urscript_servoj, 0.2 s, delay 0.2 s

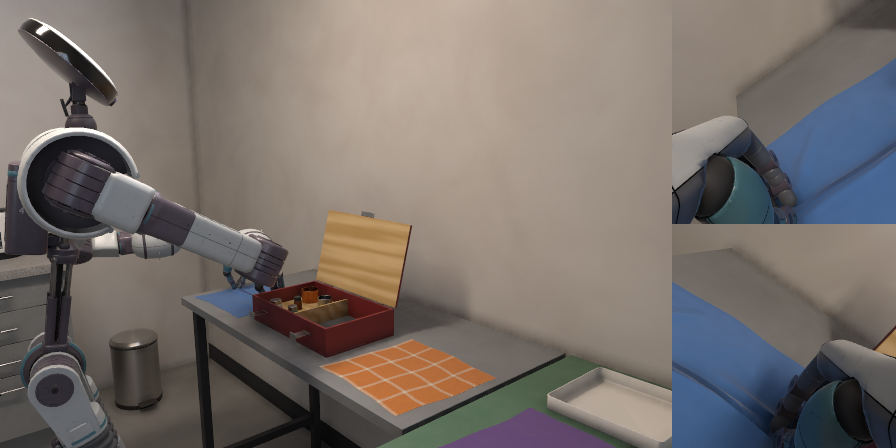R joints 69 -3 -90 79 24 -77 79, 618 319 862, 0 -1 -100, 99 16 -1, 0, tips 21 53 150, 31 65 153, 6 67 153. L joints 4 54 2 100 42 -57 19, 581 576 862, 0 1 -100, -99 -16 0, 0, tips 22 -50 151, 30 -68 153, 6 -67 152. Torso joints 561. Base. Camera -75 -1516 1493, 46 87 -18, 88 -47 -3
servoj([1.2035, -0.0513, -1.5782, 1.3760, 0.4263, -1.3430, 1.3834]) # right
rq_move(255) # right
set_thumb([0.021, 0.053, 0.150]) # right
set_index([0.031, 0.065, 0.153]) # right
set_middle([0.006, 0.067, 0.153]) # right
servoj([0.0619, 0.9452, 0.0302, 1.7367, 0.7408, -0.9864, 0.3322]) # left
rq_move(255) # left
set_thumb([0.022, -0.050, 0.151]) # left
set_index([0.030, -0.068, 0.153]) # left
set_middle([0.006, -0.067, 0.152]) # left
set_torso([0.561])
set_base([0.000, 0.000, 0.0000])

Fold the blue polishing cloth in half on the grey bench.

servoj([1.2373, -0.0572, -1.5470, 1.3769, 0.4619, -1.3650, 1.3536]) # right
set_thumb([0.024, 0.065, 0.146]) # right
set_index([0.030, 0.056, 0.149]) # right
set_middle([0.006, 0.064, 0.152]) # right
servoj([0.1050, 0.9711, 0.0292, 1.7465, 0.7703, -1.0344, 0.3347]) # left
set_thumb([0.024, -0.064, 0.146]) # left
set_index([0.029, -0.057, 0.149]) # left
set_middle([0.006, -0.066, 0.151]) # left
set_base([0.000, 0.000, -0.0001])
